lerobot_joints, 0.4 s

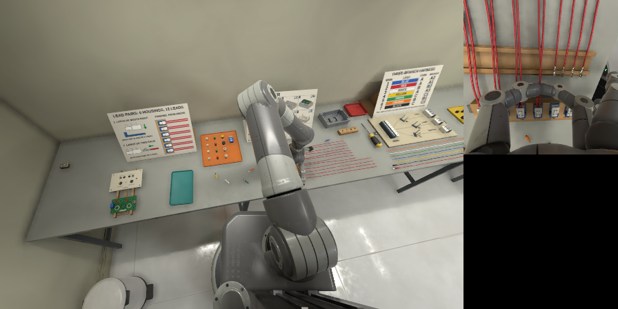R joints -16 74 -43 102 61 48 87, 522 -173 27, -7 -3 -100, -98 -19 8, 0, tips 0 -11 158, 30 122 159, 0 7 161, -30 121 160. Torso joints 912. Base. Camera 9 157 986, 53 0 -85, 1 -100 0
{"j1.pos": -16.2, "j2.pos": 74.4, "j3.pos": -42.5, "j4.pos": 102.0, "j5.pos": 60.6, "j6.pos": 47.6, "j7.pos": 87.4, "grip.pos": 0, "thumb_x.pos": 0.0, "thumb_y.pos": -10.6, "thumb_z.pos": 157.7, "index_x.pos": 30.3, "index_y.pos": 121.5, "index_z.pos": 159.4, "middle_x.pos": 0.0, "middle_y.pos": 7.0, "middle_z.pos": 161.3, "ring_x.pos": -30.3, "ring_y.pos": 121.0, "ring_z.pos": 159.8, "t1.pos": 911.5, "forward.pos": 0.0, "left.pos": 0.0, "turn_left.pos": 0.0}

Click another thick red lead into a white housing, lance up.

{"j1.pos": -16.2, "j2.pos": 74.4, "j3.pos": -42.7, "j4.pos": 101.8, "j5.pos": 60.1, "j6.pos": 47.9, "j7.pos": 87.5, "grip.pos": 0, "thumb_x.pos": 0.0, "thumb_y.pos": 4.9, "thumb_z.pos": 147.1, "index_x.pos": 30.3, "index_y.pos": 108.5, "index_z.pos": 169.0, "middle_x.pos": 0.0, "middle_y.pos": -19.4, "middle_z.pos": 141.1, "ring_x.pos": -30.3, "ring_y.pos": 108.2, "ring_z.pos": 169.2, "t1.pos": 911.5, "forward.pos": 0.0, "left.pos": 0.0, "turn_left.pos": 0.0}
